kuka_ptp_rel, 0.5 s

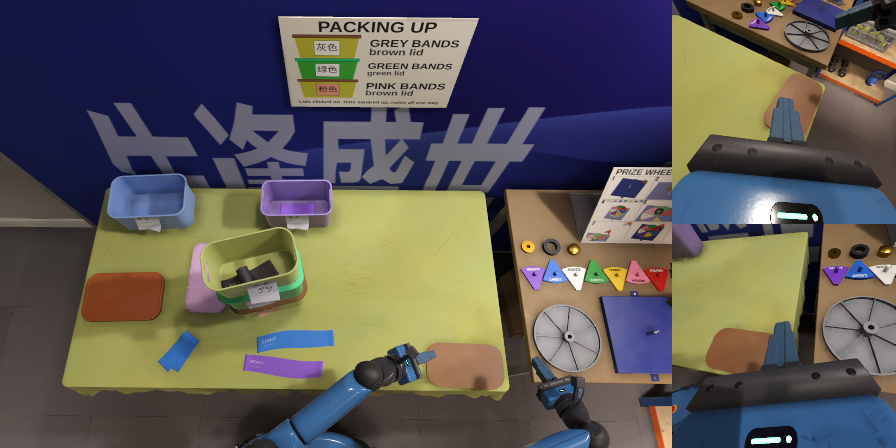R joints 69 36 51 57 -85 91, 458 -688 936, 80 23 -55, 28 -96 0, 0. L joints -52 31 60 27 -35 148, 474 -388 939, 29 -81 -51, -94 -34 0, 0. Torso joints 716. Base. Camera 332 -127 2247, 38 1 -93, 2 -100 0

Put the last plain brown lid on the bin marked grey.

R: PTP_REL {A1 0.06, A2 0.01, A3 -0.11, A4 0.01, A5 0.00, A6 -0.11}
L: PTP_REL {A1 0.05, A2 -0.01, A3 0.00, A4 0.06, A5 -0.02, A6 -0.07}
SET_torso({t1 -43.4})
